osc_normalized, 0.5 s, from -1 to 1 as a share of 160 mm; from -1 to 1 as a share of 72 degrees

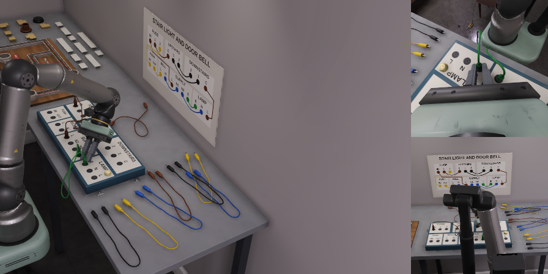R 322 31 57, -59 -41 -69, -56 83 0, 12. Base. Camera -153 -1265 1168, 49 64 -59, 83 -55 9

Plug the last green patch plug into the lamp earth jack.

[0.000, 0.004, 0.007, 0.004, 0.002, -0.001, 0.53, 0.000, 0.000, 0.000]
